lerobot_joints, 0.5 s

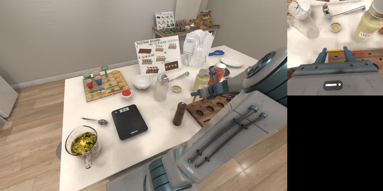R joints 100 23 38 117 46 35 -102, 367 -404 134, 67 -1 -74, -1 -100 0, 55. Torso joints 537. Base. Head -24 44. Camera -2 116 642, 66 -29 -69, -41 -91 0
{"j1.pos": 99.9, "j2.pos": 23.1, "j3.pos": 37.5, "j4.pos": 116.7, "j5.pos": 46.0, "j6.pos": 34.7, "j7.pos": -102.4, "grip.pos": 50, "t1.pos": 536.9, "forward.pos": 0.0, "left.pos": 0.0, "turn_left.pos": 0.0, "pan.pos": -24.0, "tilt.pos": 44.0}

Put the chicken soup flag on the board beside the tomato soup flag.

{"j1.pos": 100.0, "j2.pos": 23.8, "j3.pos": 37.3, "j4.pos": 117.2, "j5.pos": 45.9, "j6.pos": 33.8, "j7.pos": -103.3, "grip.pos": 41, "t1.pos": 536.9, "forward.pos": 0.0, "left.pos": 0.0, "turn_left.pos": 0.0, "pan.pos": -23.9, "tilt.pos": 43.9}
